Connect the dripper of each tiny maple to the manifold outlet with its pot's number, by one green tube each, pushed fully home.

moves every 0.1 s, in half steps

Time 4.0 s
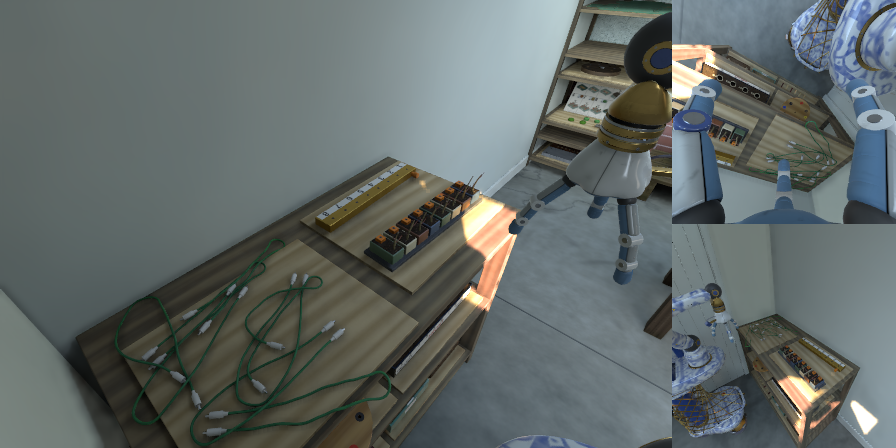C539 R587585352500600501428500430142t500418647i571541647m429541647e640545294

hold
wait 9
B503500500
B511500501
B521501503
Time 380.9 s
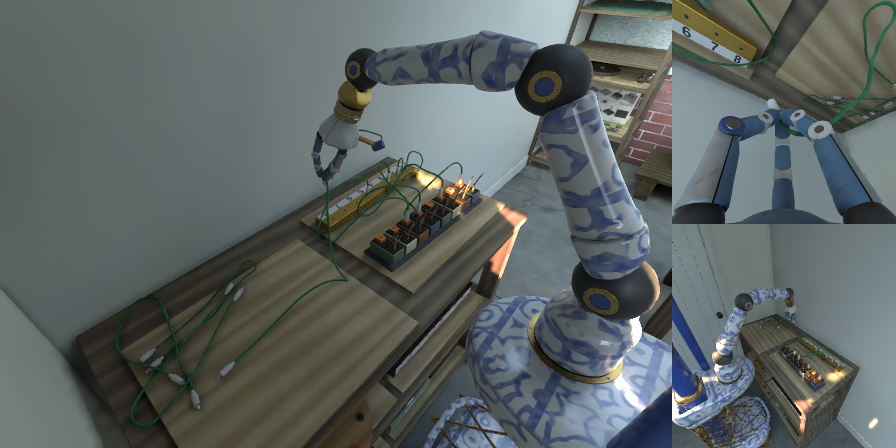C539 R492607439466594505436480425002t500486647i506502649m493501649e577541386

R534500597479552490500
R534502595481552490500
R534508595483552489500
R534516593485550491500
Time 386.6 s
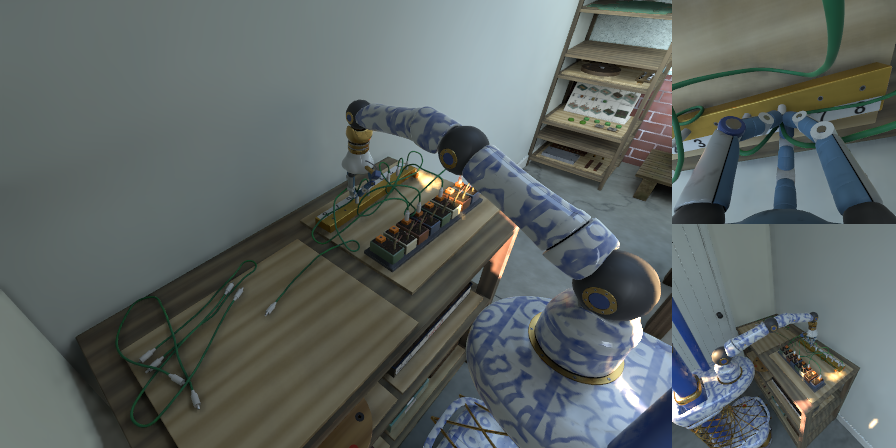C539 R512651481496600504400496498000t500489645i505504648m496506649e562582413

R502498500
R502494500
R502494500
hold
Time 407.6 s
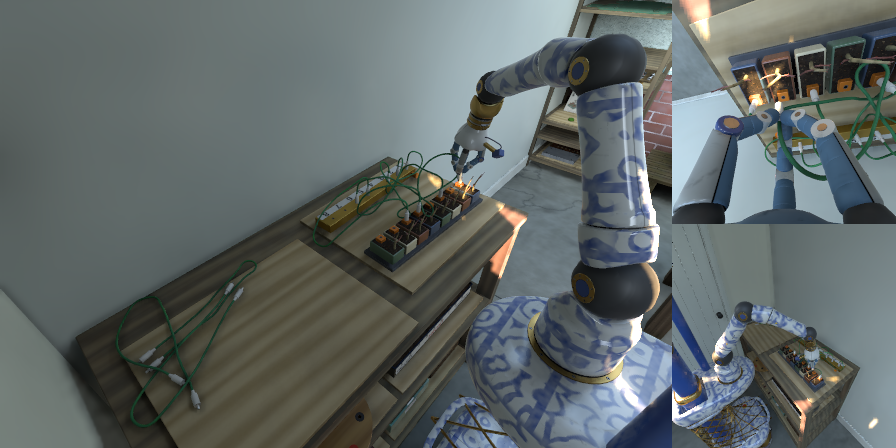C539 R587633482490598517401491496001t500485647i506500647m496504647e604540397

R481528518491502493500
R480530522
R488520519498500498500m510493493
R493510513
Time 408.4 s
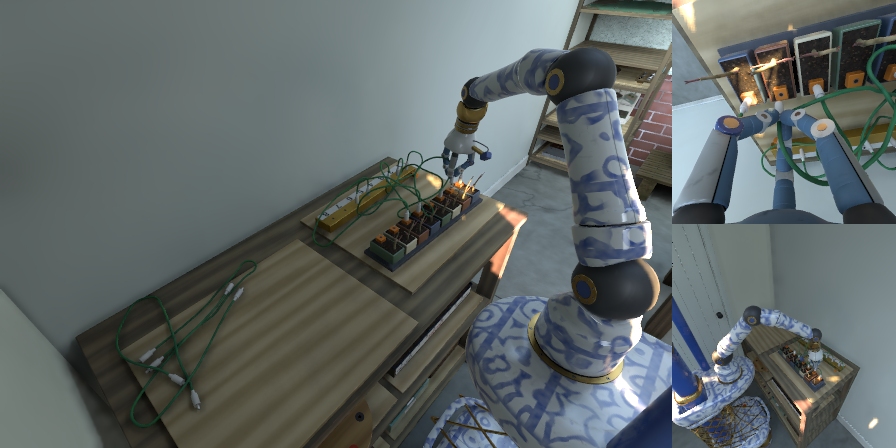C539 R583639487493599513400494497001t500485647i506500647m496504647e600546404

R500510498496500502500
R500518498495500506500
R500518500
R498512502
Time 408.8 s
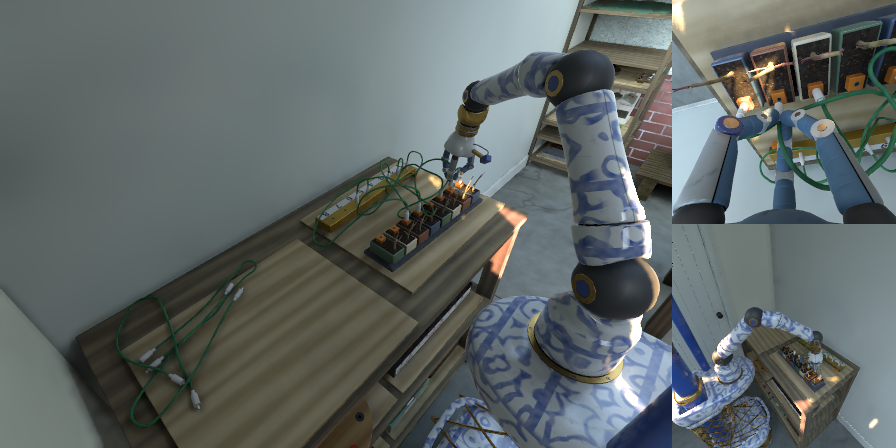C539 R583642487491599510400491497001t500485646i506500647m496503647e601548406

R498508502
R498508504
R498508504
R496510504t500509496i487496492m511492492
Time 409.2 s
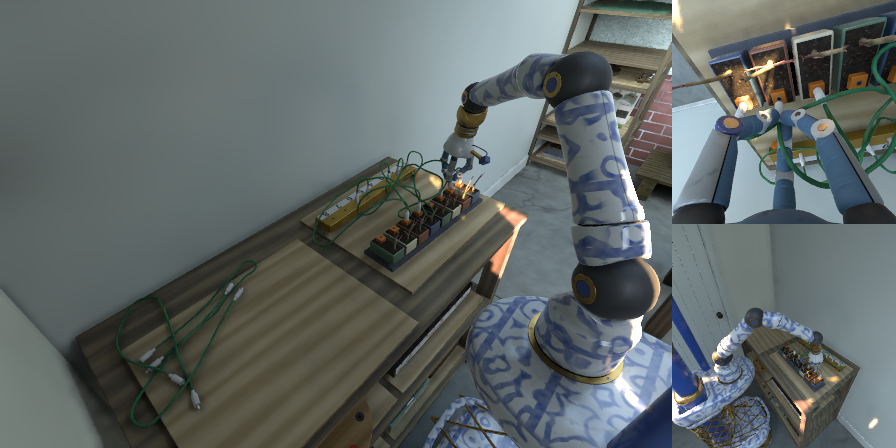C539 R582643487491599511400491497001t500486646i506500647m496504647e601548407

R500512502494500495500t500510495i485495491m513491491
R504512500489500491500t500511495i484494490m514490490
R504512502487500489500
R506514499487500489500
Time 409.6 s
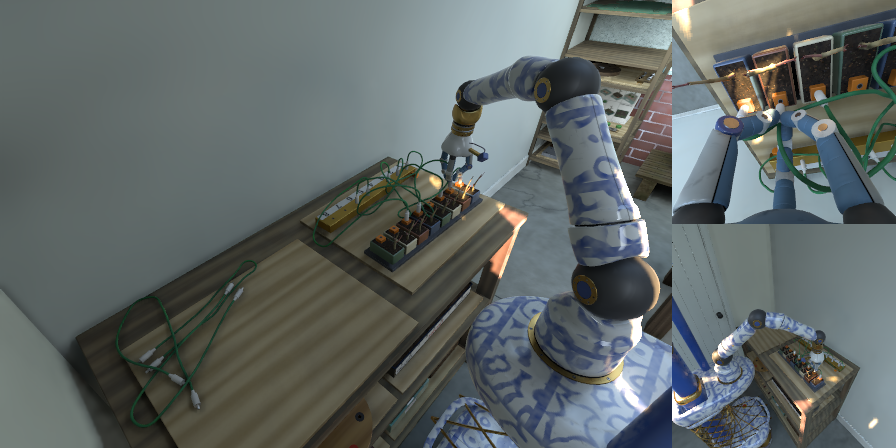C539 R582643487496600505400496498000t500486646i505501646m496504646e599551410

R506512499489500491500
Rt500509496i487495493m512491492
Rt500510495i486494492m513491491
Rt500511495i485494491m514490490
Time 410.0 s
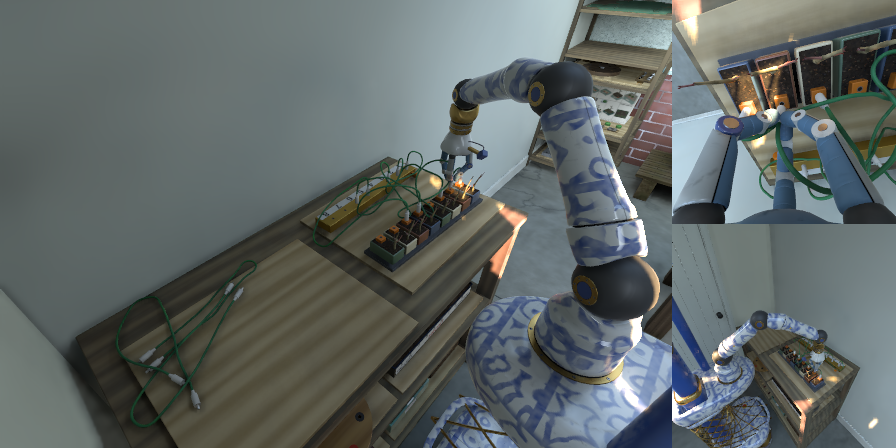C539 R583643487499600501400499498001t500486646i505500646m496504646e597553411

hold
hold
R502500500
R502486500
R502480502
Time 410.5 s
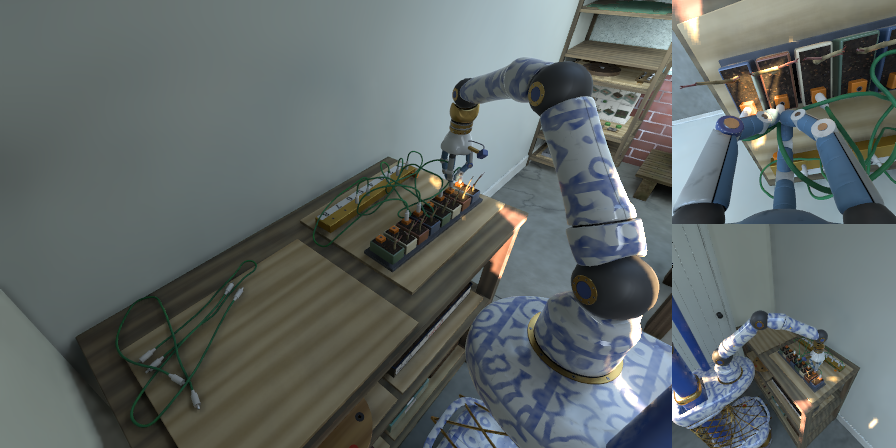C539 R583642487499600500400499498000t500486646i505500646m497504646e598553411

R502480500t500507497i489496494m509492494
R500488500
R500492500
hold
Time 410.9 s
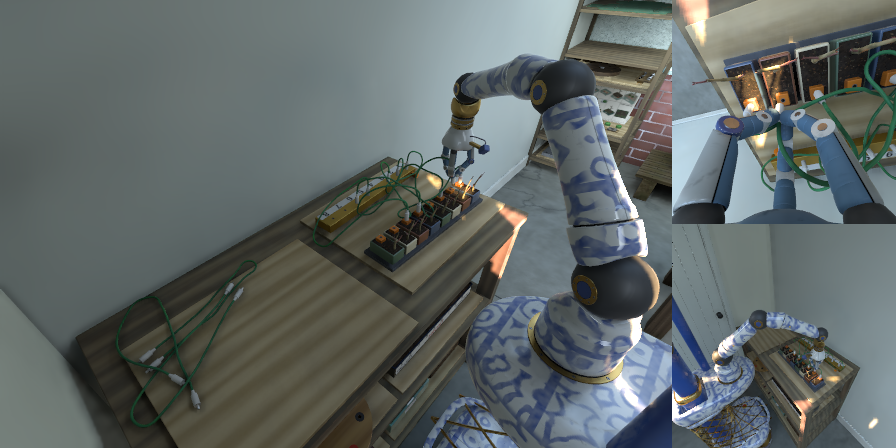C539 R584639487499600500400499498001t500486647i506500646m497504646e598552410

hold
hold
R498508494504500502500i488497494
R497514488508500505500
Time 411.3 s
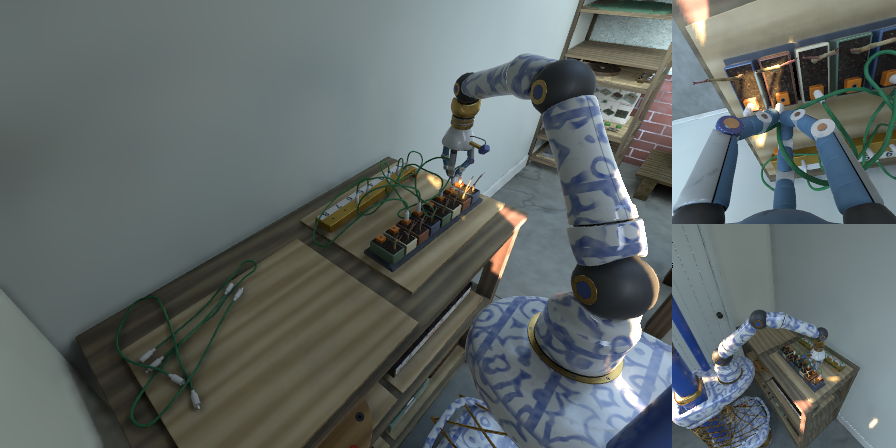C539 R583640487499600501400499498001t500486647i506500646m497504646e598552410

R497512492508500505500
R498510498
R498510504
R498508504
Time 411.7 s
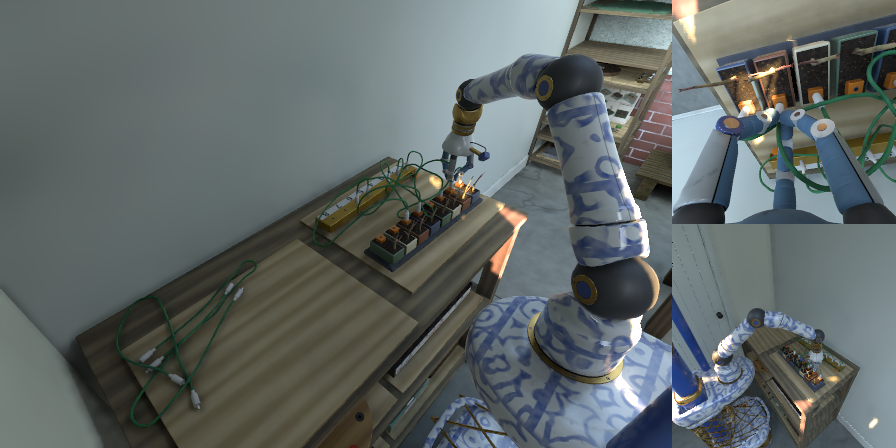C539 R583642486497600505400497498001t500485647i506500646m497504647e599550408

R498506502
R498506502
R500508502498500498500
R504508502494500497500t500509496i487496493m510492493
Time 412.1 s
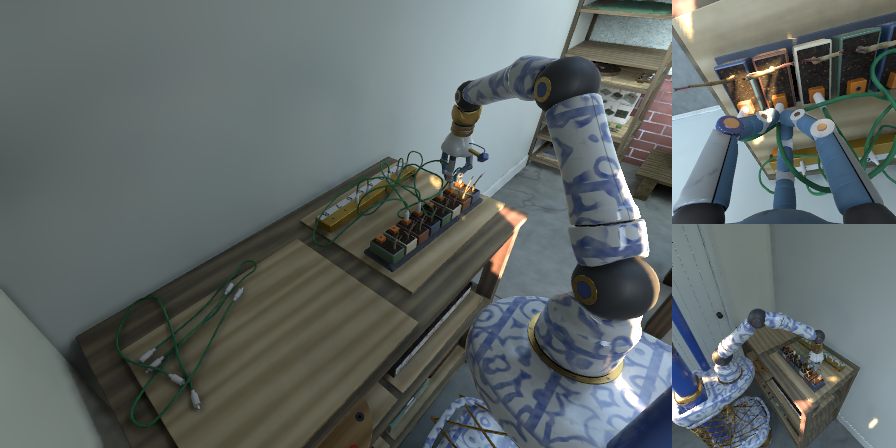C539 R583643487497600505400497498001t500485647i506500646m497504647e598551409

R506508501494500497500t500510495i485496492m511491492
R506508499494500497500t500512494i484495490m513490490
R504508500496500496500
hold
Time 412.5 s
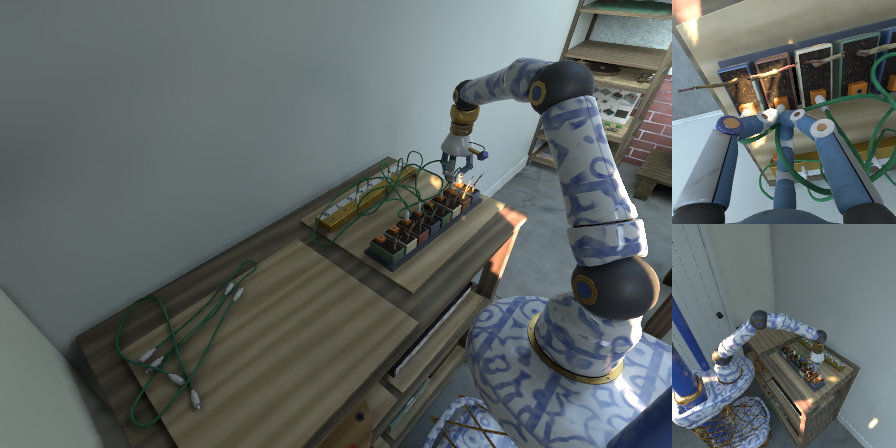C539 R583643486499600501400499498001t500486646i505499646m497505647e598553411

Rt500511495
hold
Ri484495491
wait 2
R504512500
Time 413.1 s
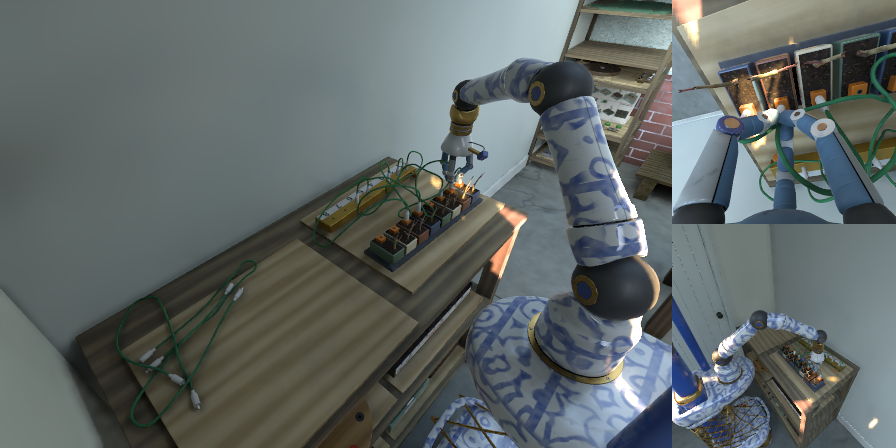C539 R583643486500600500400500498001t500486646i506499646m497505647e597553411

R504518500
R504524500t500509496i487496493m510491492
R504528500t500506497i490498495m508492494
R504530500t500505498i492499497m507493496
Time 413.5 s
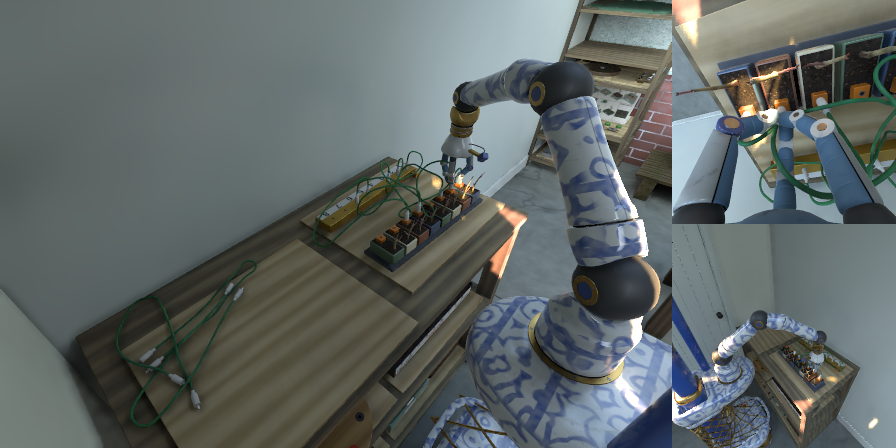C539 R584645486500600501400500498001t500486646i504498645m496505647e598553411

R502530502
R500518502t500505498i494501498m508492495
Rt500506497i493501497m508491494
R500510502t500508497i492500497m509490493
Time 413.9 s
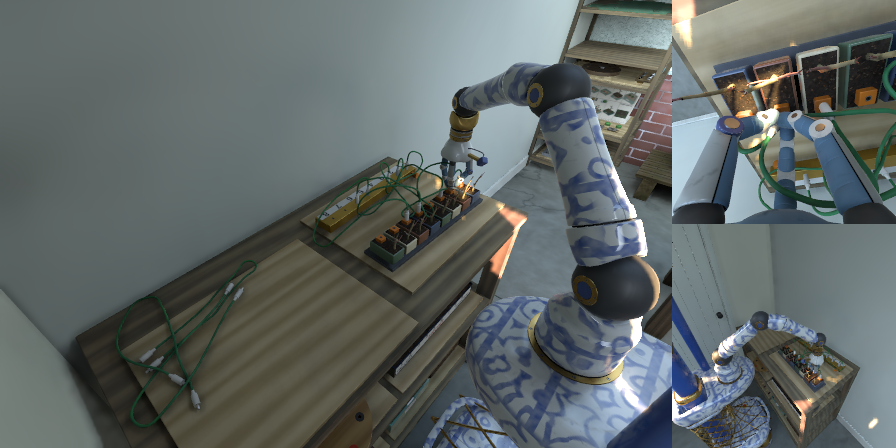C539 R584648486500600500400500498001t500486646i503497644m497507647e597554412

Rt500509496i491499496m510489492
Rt500500501i502506503m503494500
Rt500504499i497503500m504493497
R502508502t500510495i489499494m512489491
Rt500522488i475491482m525481477
Rt500532478i465485465m536474459
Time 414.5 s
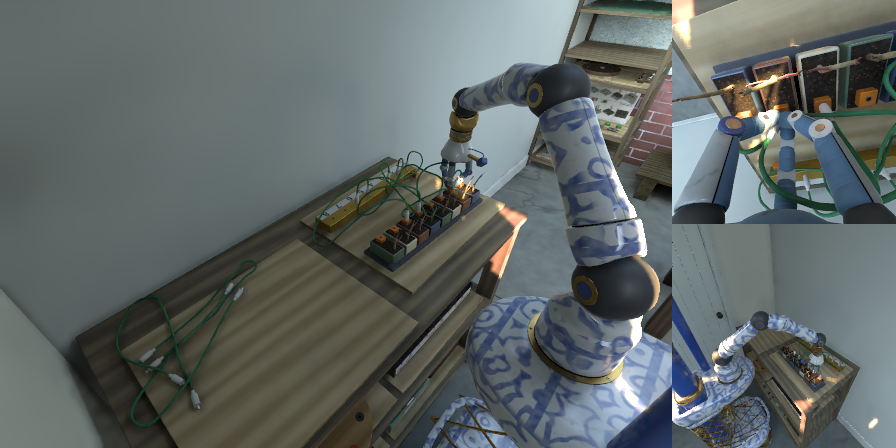C539 R584648486500600500400500498000t500488646i503497644m499506647e597554412

R502512502t500533475i463483459m537473454
R500516504i463484460m536474456
R502518506t500530478i467486467m527473464
R503518508t500527482i471487473m522473471
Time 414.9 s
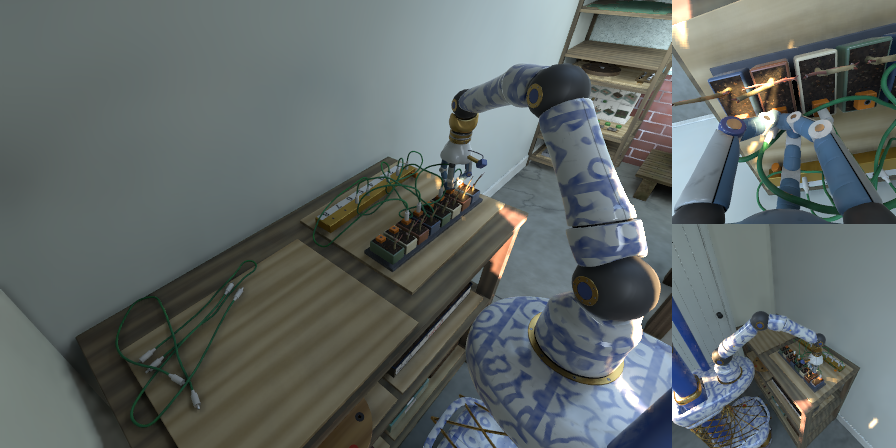C539 R584649485500600500400500498002t500488646i501497643m508510643e597554412

Rt500523485i474489478m518475476
Rt500520488i478491484m514477482
hold
Rt500516491i483494489m510480487
Rt500514492i486495491m509483489
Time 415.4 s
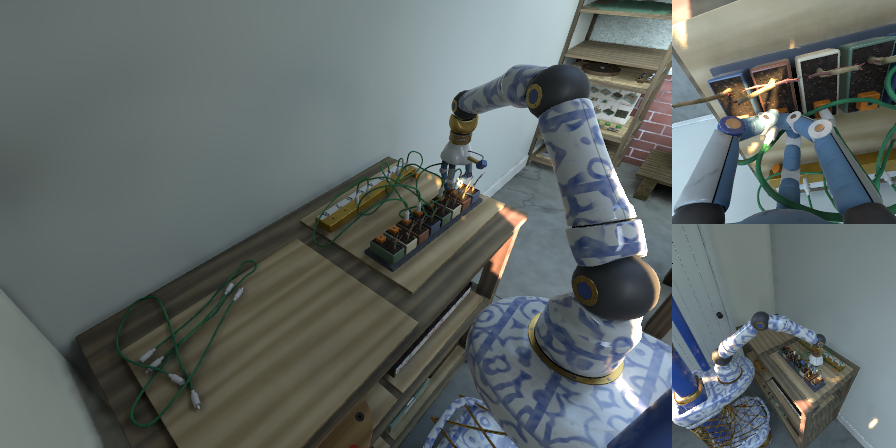C539 R584650486500600500400500498003t500487646i501496643m507510644e597555412

R501504506t500510495i492499495m503487493
R501500506t500501498i505507501m490495499
R502498506t500495500i515512503m480500502
R502494506t500495500i515512504m478501503
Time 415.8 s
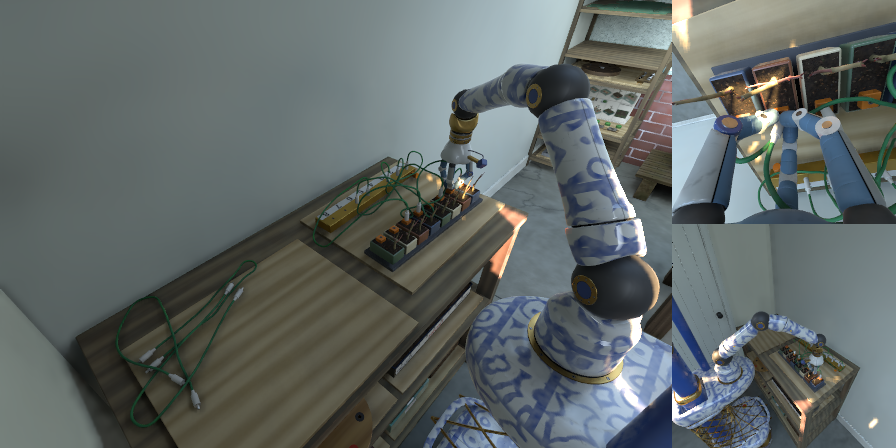C539 R584649486500600500400500498008t500484646i509502644m496510644e597555412

R501494506t500495501m481502503
R502494506i504505502m484500502
R502496506t500499500m488499501
R502496504m491499501
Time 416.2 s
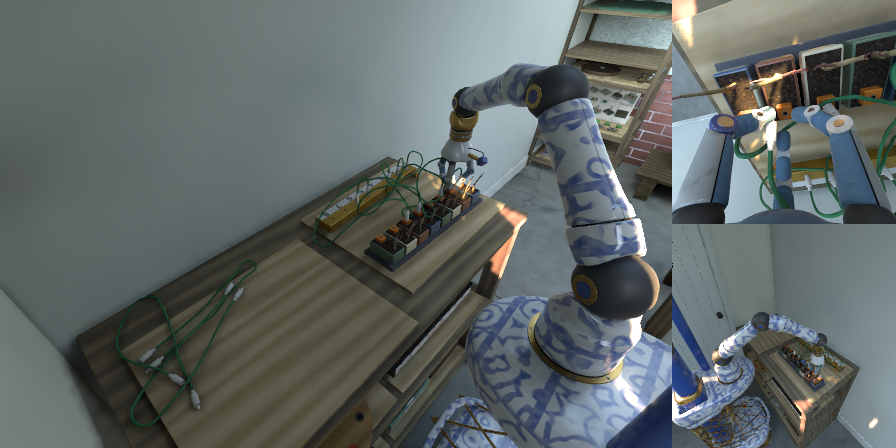C539 R584648487500600500400500498024t500480647i516510647m480510646e598555413

R500496504m494499501
R500498504m497499501
Rm499499501
Rm500499501
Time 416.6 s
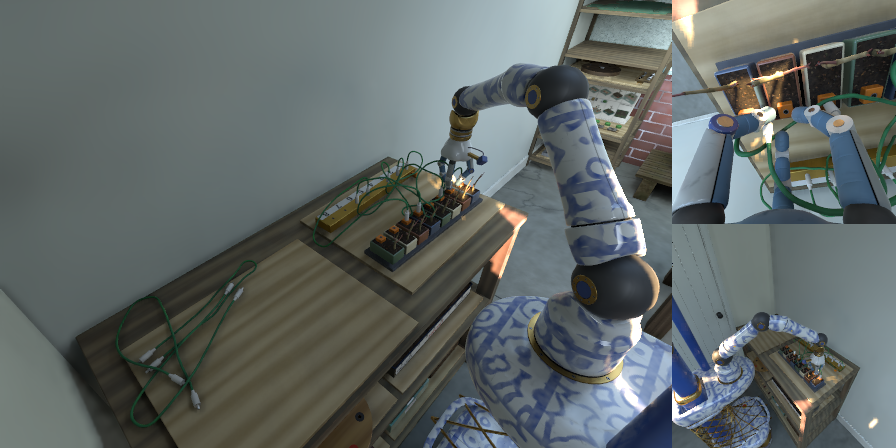C539 R584648488500600500400500498025t500481646i516510647m478509647e598555413

Rm501500501
Rm501500501
Rm502500500
Rm502500500
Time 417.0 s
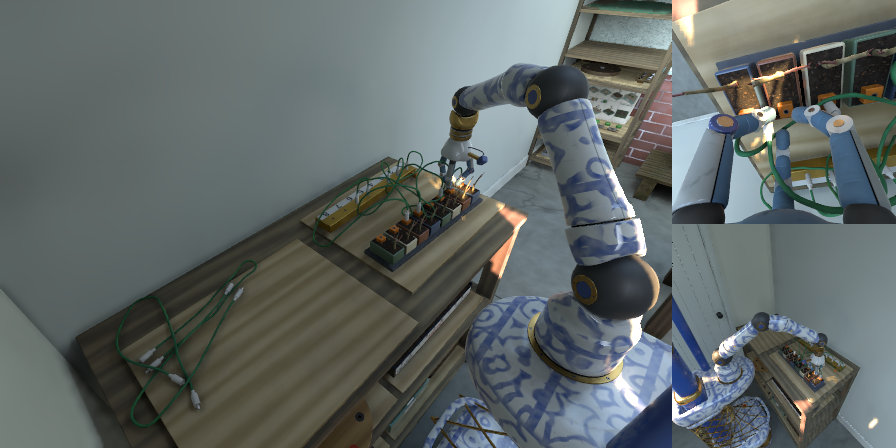C539 R585648488500600500400500498023t500481646i516510647m481509647e598555413

Rm502500500
hold
Rm501500500
Rt500502501i497498500m503499500
